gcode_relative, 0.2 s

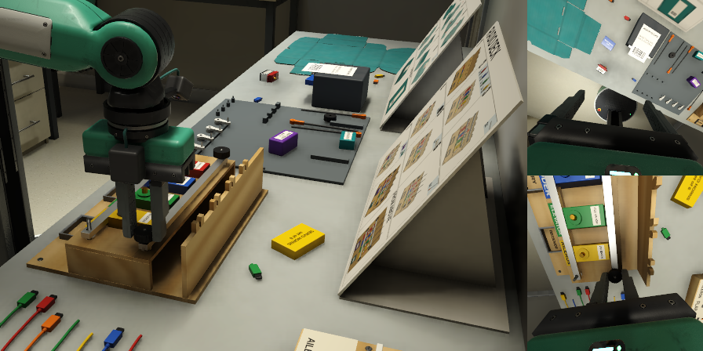R 401 -704 77, 0 0 -100, 98 -20 0, 25. L 562 110 319, 0 0 -100, 0 -100 0, 110. Base. Camera 526 -1298 431, 2 90 -43, 100 0 3

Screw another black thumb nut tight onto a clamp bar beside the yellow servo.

T1 G91 G1 X0.0 Y0.1 Z0.0 A-0.4 B-0.3 C-24.9 S16.8
